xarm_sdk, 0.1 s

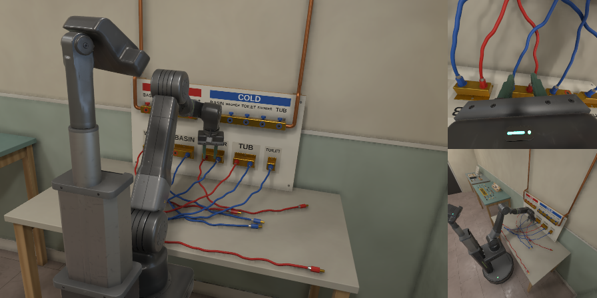R 681 -26 985, 29 8 -95, -27 96 0, 36. Base. Camera -701 -380 1531, 92 19 -34, 23 -97 6
arm.set_servo_cartesian([680.8, -25.6, 984.7, 179.9, 17.4, -164.4])
arm.set_gripper_position(276)
base.move(0.0, 0.0, 0.0)

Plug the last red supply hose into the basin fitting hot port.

arm.set_servo_cartesian([620.4, -5.8, 974.9, 179.7, 18.9, -155.1])
base.move(0.1, 0.0, 0.0)
